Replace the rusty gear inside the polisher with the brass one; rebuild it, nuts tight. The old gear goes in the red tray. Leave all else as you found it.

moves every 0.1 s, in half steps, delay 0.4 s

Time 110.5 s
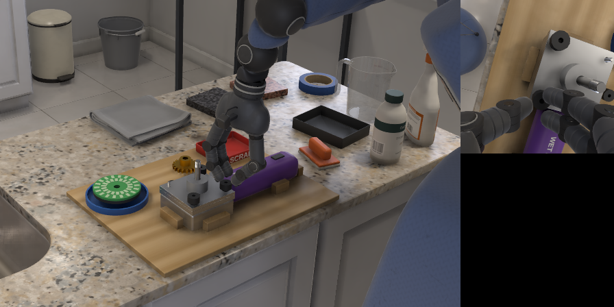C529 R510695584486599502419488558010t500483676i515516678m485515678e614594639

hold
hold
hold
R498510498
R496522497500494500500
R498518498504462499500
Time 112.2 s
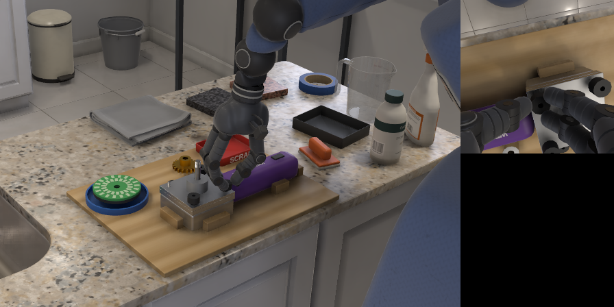C529 R509698586486599501414488451011t500482677i515517678m485515678e613592638

R498502498514398498500i500497499
R501500496516398498500i500497499e501488492
R501502496516400498500t500503499m500502501
R499502496514400498500t500504499e501486492
R499502496514398498500
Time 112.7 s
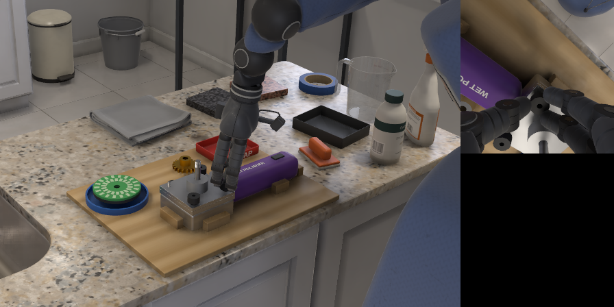C529 R509698586486599501486499401011t500482677i515516679m485515678e614589636

R501500496514398500500i500498499
R501500496514400500500t500505498m500503502e501490494
R501502496516400500500
R499500494516398500500t500506498e499482490
R501500494516398498500t500506498
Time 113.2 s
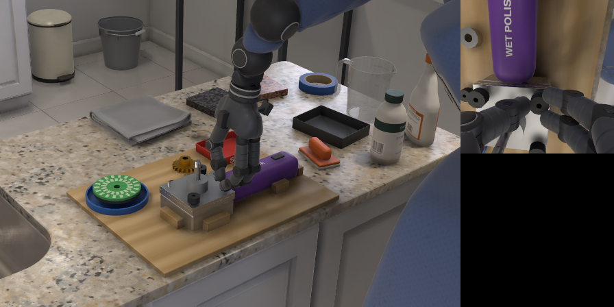C529 R508697586486599501562509422011t500481678i515515678m485515677e613585634

R503500494514398498500t500506498
R503500492514398500500t500506497e503488490
R503500494514398500500t500507497m500499499e506484489
R505498493516400498500
R505500495514400498500m500498499
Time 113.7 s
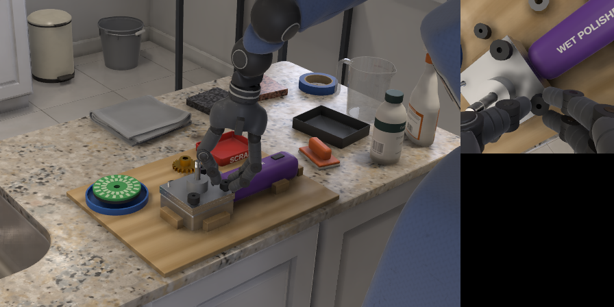C529 R508698585486599501598514511012t500481677i515516678m485517679e613580631

R505500495514398498500e503486490
R506498497514398500500t500506498m500497499
R506498497514398500500i500496498
R506500499514400498500t500506498i500495498m500496498e503486490
R504500499512420498500
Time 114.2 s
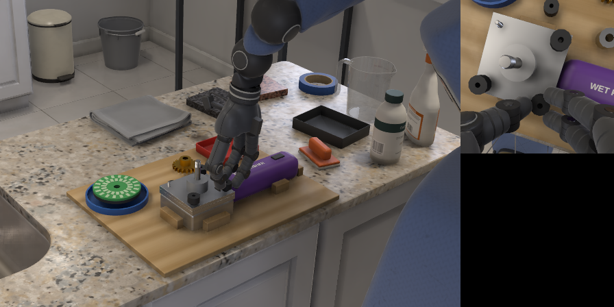C529 R508698585486599501551506586012t500483676i515517679m485518679e613576628

R504500499508452499500i500494498m500495498
R502500498504478501500
R502500498502488500500t500505499m500494498
R502500498502490498500i500493498
R502500498502490498500m500493498
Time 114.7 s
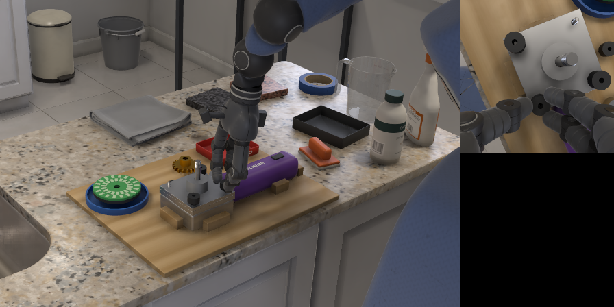C529 R509698584486599501469495595011t500483676i515517678m485518679e614572625

R502500498502490500500
R502500498502488500500i500492497m500493498
R502500498502490500500
R502500498502490498500m500492498
R502500498504490501500i500492497m500492497
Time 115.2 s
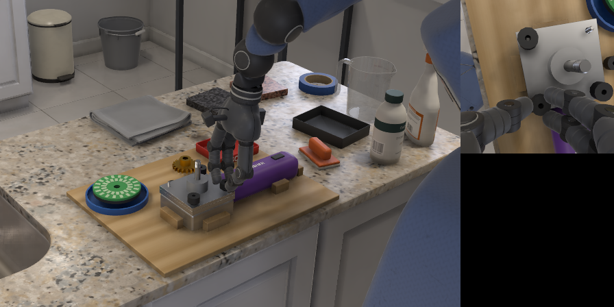C529 R509698584486599501455493589011t500484676i515517679m485518679e614572625

R502500498504490501500t500504499i500491497
R502500498502490500500m500492497
R502500498502488498500e500498498
R502500498502488498500m500491497
R500500498502490500500i500491496m500491496
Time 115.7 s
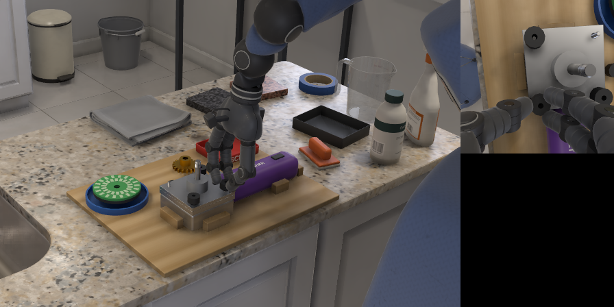C529 R509698584486599501447492584011t500483677i515517678m485517679e615571624

R500500498502490500500e501492496
R503500496502490500500i500491496e498480484
R503500496502490498500e497474477
R499504492502488498500i500491497e490454454
R496506487502486500500e480414410
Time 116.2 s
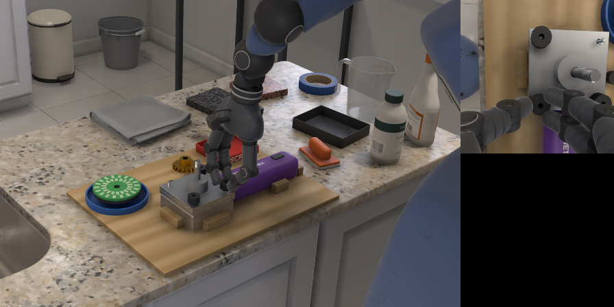C529 R509698585486599501439491579011t500483677i515517678m485517679e615571624

R499504490502488500500e473388369
R503494496502492500500e479400372
R505480497m500490497e499442421
R505474497498514500500e519492495
R504482499492554501500i500495499m500491497e530552577
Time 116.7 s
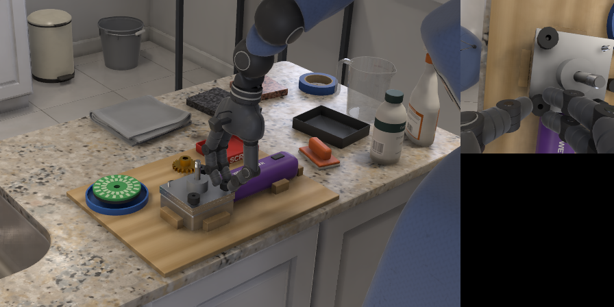C529 R509698585486599501431490571010t500483677i515515677m485517678e613558612

R502492498486586502500t500498500i500501501e527596627
R498498500486600502500t500496501i500506503m500503502e515590611
R496498497486602500500i500507502m500507503
R495496491486600500500
R495496491486598500500m500505501e499520520
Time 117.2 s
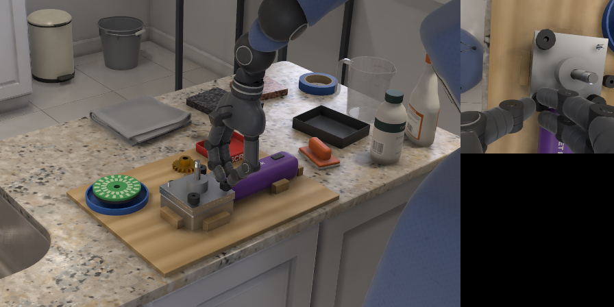C529 R510694584486599502440491579000t500487676i515508675m485510676e614548600

R498498498486600500500e498518516
R498498502486600500500
R498498502486600500500
R498498500486598500500e500520518
R498498498488598500500
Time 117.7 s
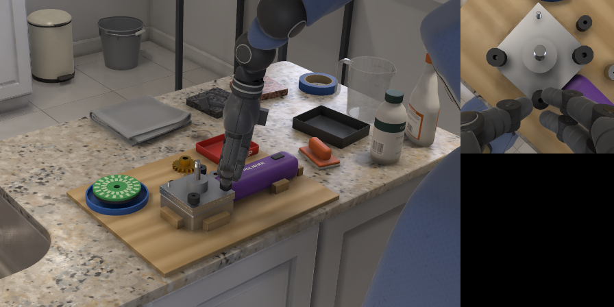C529 R509694584486599501525503597008t500483677i515515678m485514678e616562616

R500498498488600500500
R500498498486600500500e502522518
R500498500486598500500
R500498500486598500500e502520516
R500498500486598500500
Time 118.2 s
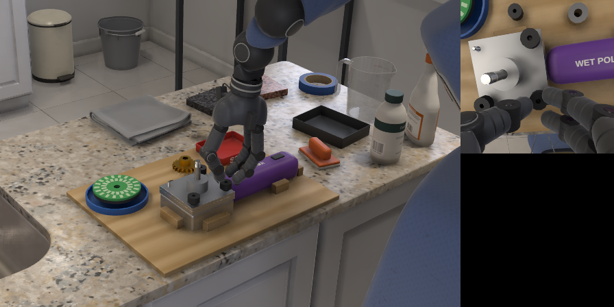C529 R509694585486599501591512540009t500483677i515515678m485516678e616566621

R502498500488600500500e504520517
R502498498488594500500
R501498496492560501500
hold
hold
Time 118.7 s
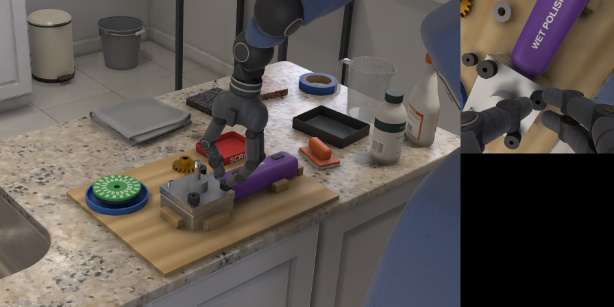C529 R509694586487599501587512452009t500483677i515515678m485516678e616571625

hold
hold
hold
R501496496
Re502496498
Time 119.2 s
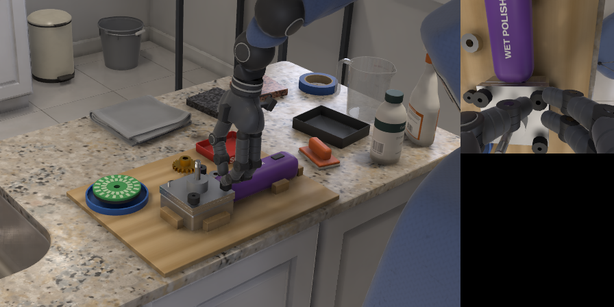C529 R509694586486599501558509419009t500483677i515515678m485516678e616574627

hold
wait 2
R498514498
R496524497502494500500
R496520497506462499500
R497506495510424499500e495494493
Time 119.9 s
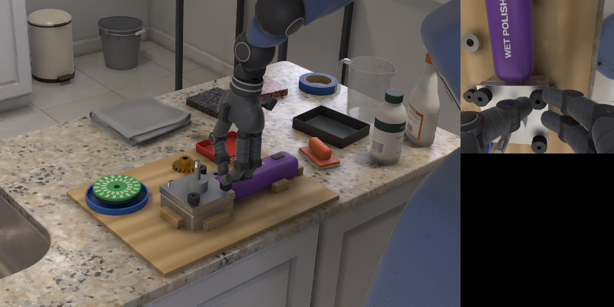C529 R509694586486599501558509419009t500483677i515515678m485516678e616573626

R499504494514404500500
R499504494514400500500t500498501e497488490
R499504494514400498500
R501504494514400498500e498486488
R501500494514400498500
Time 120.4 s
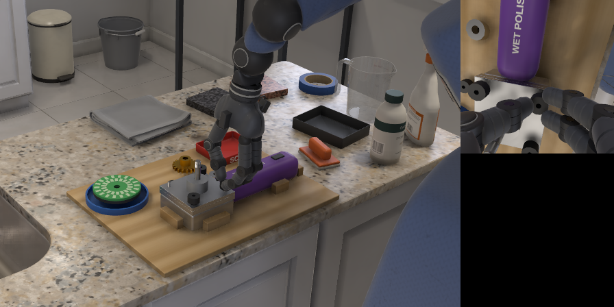C529 R508697586486599501577511437009t500484676i515515678m485516678e614573626

R503500494514400498500
R503492494510424499500e503488490
R505480495t500501501
R505478497502490500500
R503486496t500501500
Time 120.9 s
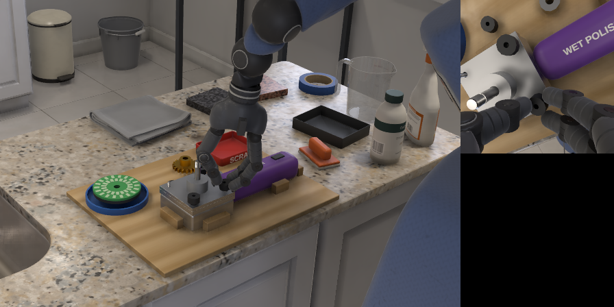C529 R508697585486599501597513522010t500482676i515515678m485516678e614569622

hold
hold
R500498498500500498500i500501500
R498498498499500492500t500493500i500507500m500507500
R492498497498500486500
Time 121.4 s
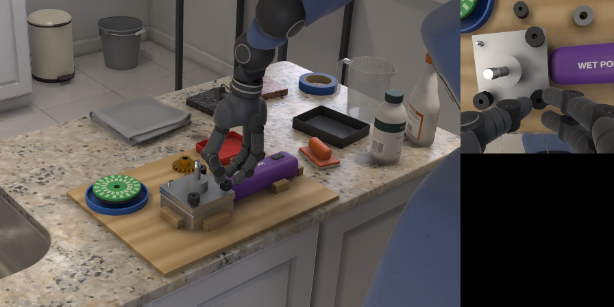C529 R509694585486599501583511554010t500483677i515515678m485516678e616566620

R490502497498500482500i500506500
R492506499500500482500
R494510499500500488500
R498514498
R503516496
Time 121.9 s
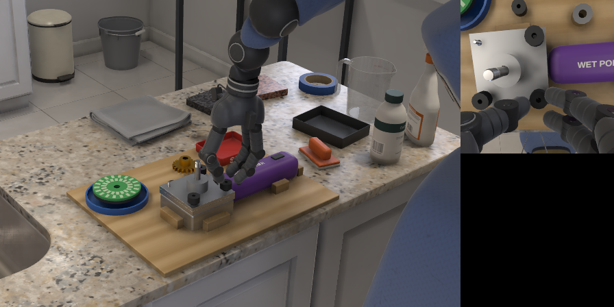C529 R508694585491600500584507554018t500479677i515520678m485520678e612565618

R503514496
R499508496
hold
hold
hold
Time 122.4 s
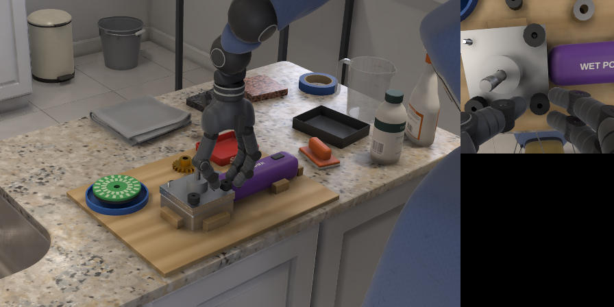C529 R507697585500600500584500554023t500476677i515522678m485523678e604566617

R500498498500498500500t500505500i500496500m500496500
R500498498502496500500t500506500i500495500m500495500
R501498496502496500500t500506500
R501498496500494500500t500506500i500495500m500495500
R500498498500494500500t500501499i500501500m500495500
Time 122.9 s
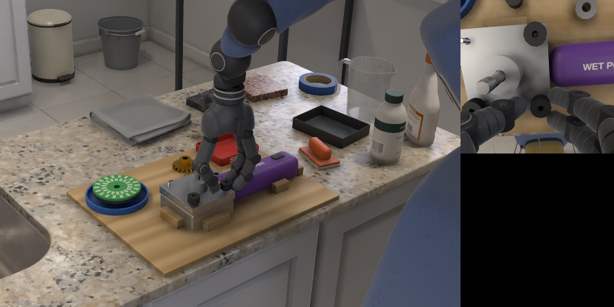C529 R507699585500600500584500554023t500476677i515522678m485523678e603566617

R500498498500490500500t500502499i500499500m500499500
R501498496500458500500t500506498i500497499m500498499e499490490
R501498494500422500500t500509497i500494498m500496498
R503498494502404500500t500509497i500494498m500495498
R503498496502402500500t500509496i500493497m500494497e500482482
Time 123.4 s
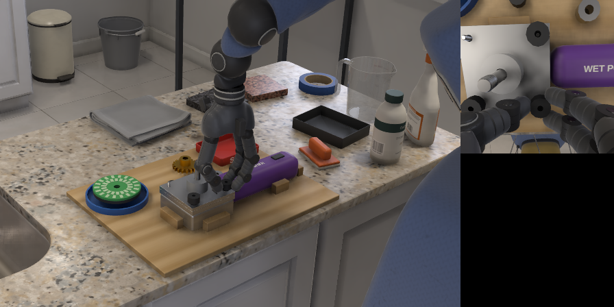C529 R507699585500600500582500557014t500482678i515518678m485518678e603566617

R503498496500402500500t500510496i500492497m500493497
R503498496500402500500e501480480
R502498498500400500500
R502496498500406500500
R500492498500442500500
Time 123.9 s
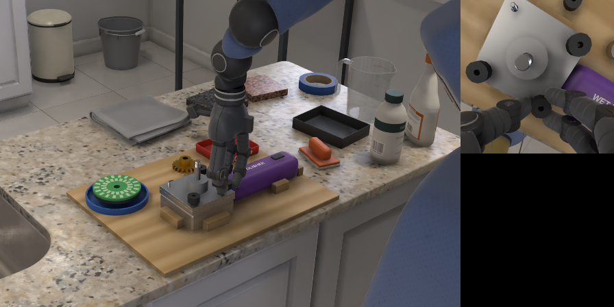C529 R508699584500600501531499595012t500483677i515518678m485517678e603562612

R500490498500478500500e503492492
hold
hold
hold
R501474496
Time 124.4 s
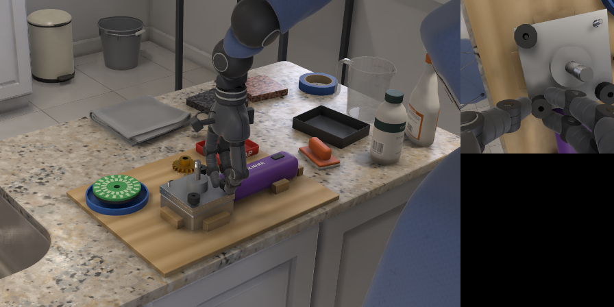C529 R508699585500600500457500590011t500483676i515518678m485517678e603557607

R501450496500502502500
R498430498500512502500
R491426505500526500500
R464436527500544498500e494490487
R437454550500560498500e464504495
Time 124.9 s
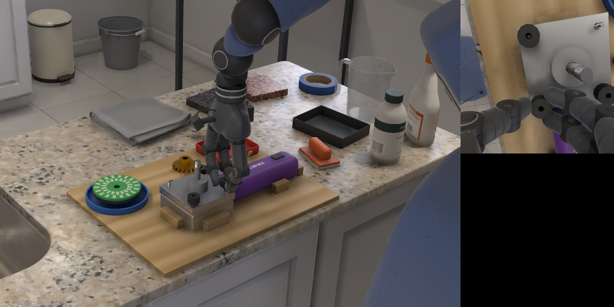C529 R508697585500600500454500589011t500483676i515518678m485517678e604556606

R416480565500568498500e442524508
R411502573500570500500e431538517
R416526571502568500500
R422544566502568500500
R432558557502566500500
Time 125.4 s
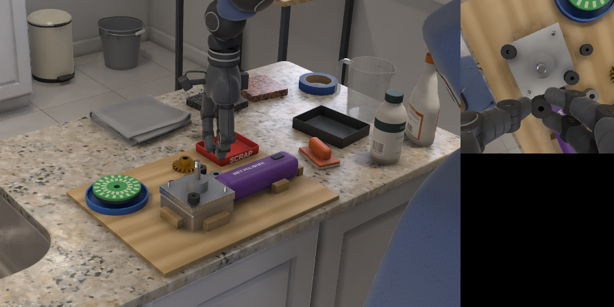C529 R502681590500600500482500598011t500483676i515518678m485517678e606552603

R441566548502562502500
R457572535502556502500
R473574521502550500500
R489568509502540500500
R496562501502530500500
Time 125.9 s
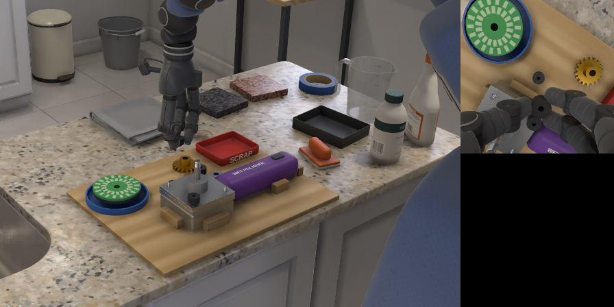C529 R481688608501600499542501591011t500483676i515518678m485517678e587565609

R500550498502516502500
R501540496502506502500
R501528496
R499518496
R498508498
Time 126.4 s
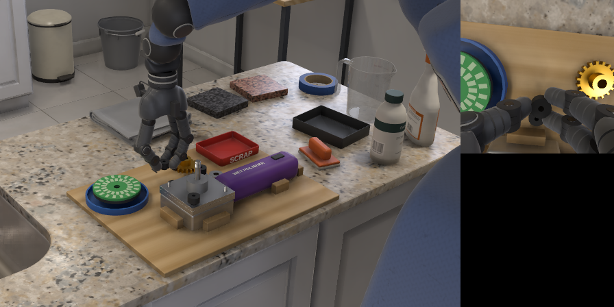C529 R474707614501600499575500566011t500483676i515518678m485517678e578580617

R500502498
hold
hold
R501498496500498500500t500507497i500494498m500495498
Rt500502499i500498499m500498499
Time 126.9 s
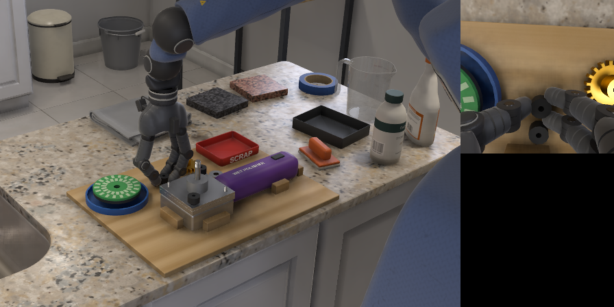C529 R473714614500600500577500564011t500483676i515518678m485517678e577585620

R501496496t500499500i500501500m500501500
R498494498t500498500i500502500m500502500
R498486498t500497500i500503500m500503500e495492491
R500476498t500496500i500504500m500504500e498486488
R501464496t500493500i500506500m500507500e501486490
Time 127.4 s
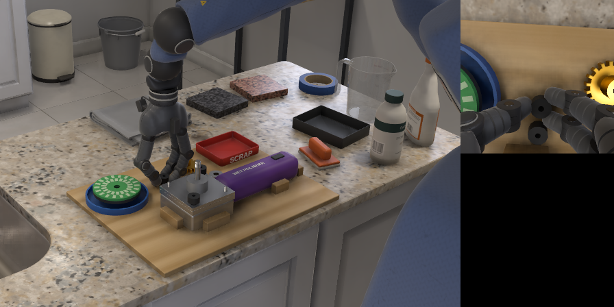C529 R474714614499600500576501565012t500483676i515518678m485518678e577585620

R501458496500498500500t500495500i500503500m500504500
R500470498m500502500
hold
hold
hold
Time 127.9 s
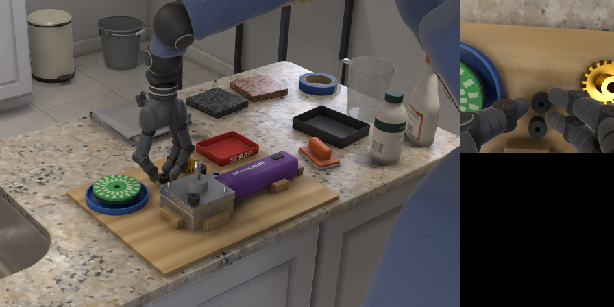C529 R474710614500600500576500565022t500478677i515523678m485522678e578582618

R501478494502538498500t500504500i500496500m500496500
R501456492502576498500t500505500i500495500
R504444486500596500500t500505500m500496500
R507448481500600500500t500505500i500495500m500496500e512508514
R512454473500602500500t500504500i500495500m500496500e511508512
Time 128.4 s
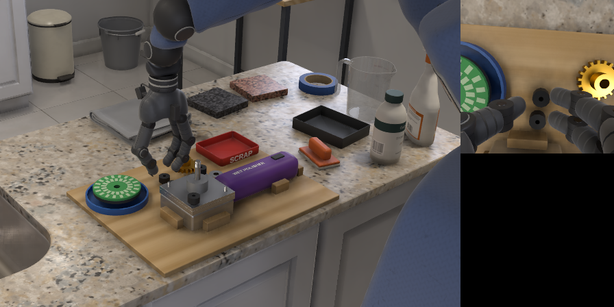C529 R474707614500600500576500565027t500475677i515524678m485524678e579580617

R513456467500600498500m500496500e509508509
R513462463498598498500t500502499i500499499m500499499e507510511
R513464461498598498500t500501500i500499500m500499500e507510511
R516468460500596500500m500498500e507510511
R518468458500594500500e507510511
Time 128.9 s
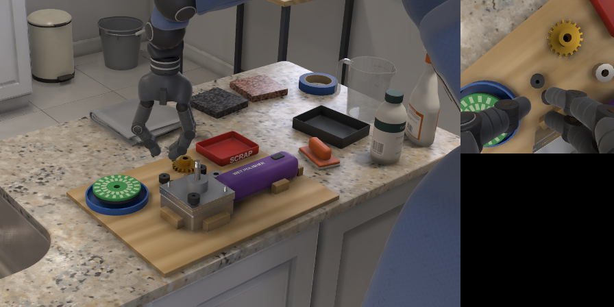C529 R475695611499600501600501490014t500482677i515518678m485519678e583581620

R516468458498592500500e505510509
R516472458498592498500e501512508
R516478458498592498500e499512508
R516482456500588498500e505490495
R518486458500584498500e506480489
